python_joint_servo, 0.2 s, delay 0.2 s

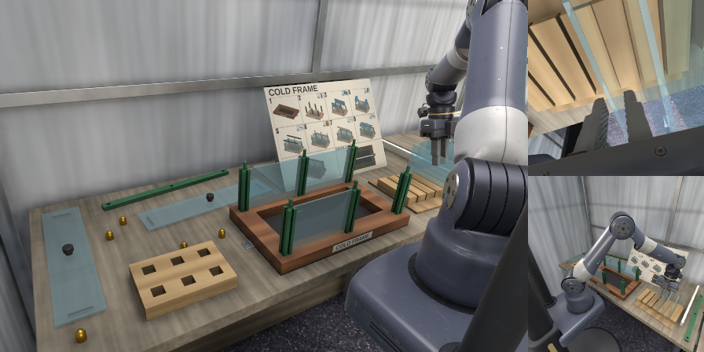R joints 46 47 73 -12 74 -37, 357 -371 104, -30 2 -95, -7 -100 0, 20. Torso joints 535. Base. Camera -154 569 504, 74 -49 -46, -53 -85 6
arm.servo_j([0.804, 0.819, 1.270, -0.207, 1.289, -0.648])
arm.gripper.move(0.020)
torso.move(0.535)
base.move(0.000, 0.000, 0.000)

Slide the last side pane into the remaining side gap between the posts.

arm.servo_j([0.808, 0.817, 1.275, -0.202, 1.278, -0.652])
arm.gripper.move(0.000)
